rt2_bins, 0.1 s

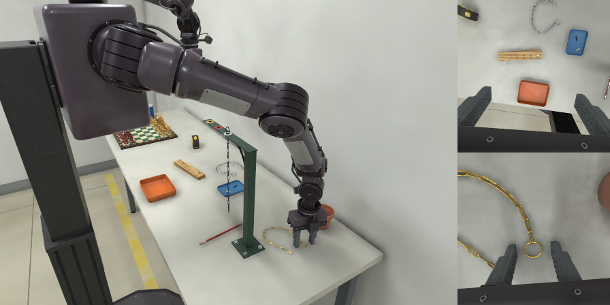R 508 -312 12, 0 0 -100, 95 -32 0, 44. L 435 269 437, 0 0 -100, 0 -100 0, 110. Base. Camera -88 -771 695, 50 74 -45, 83 -56 -1

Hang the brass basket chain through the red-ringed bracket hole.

0 128 128 128 128 128 128 245 128 128 128 128 128 128 0 128 128 128
